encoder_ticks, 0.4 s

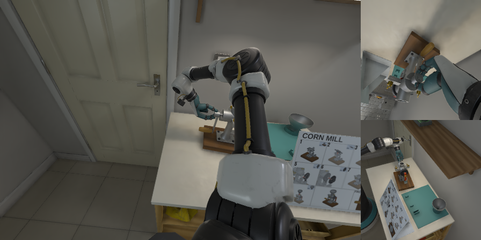R joints -31 123 68 -84 97 142, 274 -617 183, -88 -47 -10, 15 -7 -99, 21, tips 14 26 124, 23 63 125, 7 62 125, -10 43 56, -22 42 51. Torso joints 260. Base. Head -52 34. Camera 100 -75 549, 45 -65 -62, -78 -62 8
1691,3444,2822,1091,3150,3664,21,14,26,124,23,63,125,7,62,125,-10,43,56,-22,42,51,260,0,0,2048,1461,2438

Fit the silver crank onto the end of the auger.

1689,3445,2820,1093,3149,3663,28,14,22,124,23,67,125,7,66,125,-11,44,56,-21,41,51,260,0,0,2048,1461,2438
